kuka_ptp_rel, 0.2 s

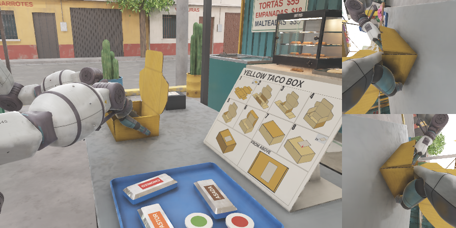R joints 53 48 -49 113 48 -38 -55, 701 -120 28, 71 -1 -70, 1 100 0, 4, tips 20 47 151, 30 71 154, 6 72 153. L joints 36 31 -23 114 45 -53 -74, 698 129 25, 73 5 -68, -4 100 3, 6, tips 18 -44 151, 29 -69 152, 6 -72 152. Torso joints 461. Base. Camera 465 -1042 374, 33 90 -28, 94 -35 0

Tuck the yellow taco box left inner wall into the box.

R: GRIP(0.0)
R: SET_thumb({thumb_x -2.1, thumb_y -16.1, thumb_z 6.5})
R: SET_index({index_x 1.1, index_y 12.6, index_z 5.0})
R: SET_middle({middle_x -0.1, middle_y 4.5, middle_z 1.7})
L: PTP_REL {A1 0.82, A2 0.01, A3 0.01, A4 0.06, A5 0.31, A6 -2.08, A7 1.61}
L: GRIP(0.3)
L: SET_thumb({thumb_x -3.3, thumb_y 10.2, thumb_z 3.1})
L: SET_index({index_x 0.0, index_y -4.8, index_z 2.1})
